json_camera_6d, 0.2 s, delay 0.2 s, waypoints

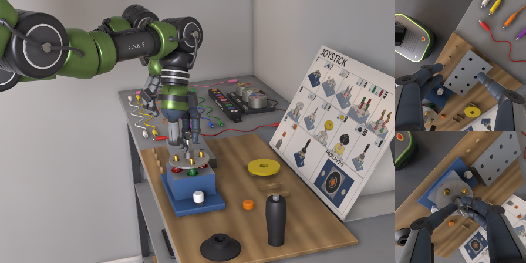R -23 21 1183, 18 77 61, 37 -63 69, 10, tips 0 -16 144, 12 10 146, -12 13 146. L -83 -64 1400, 0 94 33, 73 -23 65, 63, tips 0 41 145, 12 -39 147, -12 -40 147. Base. Camera 601, -6 -93 -37
{"right": {"position": [-0.023, 0.021, 1.183], "rotation": [-0.912, -0.099, 0.398, 0.368, -0.627, 0.686], "gripper": 0.010, "thumb": [0.000, -0.016, 0.144], "index": [0.012, 0.010, 0.146], "middle": [-0.012, 0.013, 0.146]}, "left": {"position": [-0.083, -0.064, 1.400], "rotation": [-0.685, -0.237, 0.689, 0.728, -0.229, 0.646], "gripper": 0.063, "thumb": [0.000, 0.041, 0.145], "index": [0.012, -0.039, 0.147], "middle": [-0.012, -0.040, 0.147]}, "base": [0.000, 0.000, 0.000]}

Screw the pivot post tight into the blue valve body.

{"right": {"position": [-0.025, 0.021, 1.185], "rotation": [-0.131, -0.362, 0.923, 0.927, -0.376, -0.015], "gripper": 0.000, "thumb": [0.000, -0.009, 0.142], "index": [0.012, 0.002, 0.143], "middle": [-0.012, 0.005, 0.143]}, "left": {"position": [-0.083, -0.064, 1.399], "rotation": [-0.675, -0.238, 0.698, 0.738, -0.229, 0.635], "gripper": 0.064, "thumb": [0.000, 0.041, 0.145], "index": [0.012, -0.039, 0.146], "middle": [-0.012, -0.039, 0.146]}, "base": [0.000, 0.000, 0.000]}
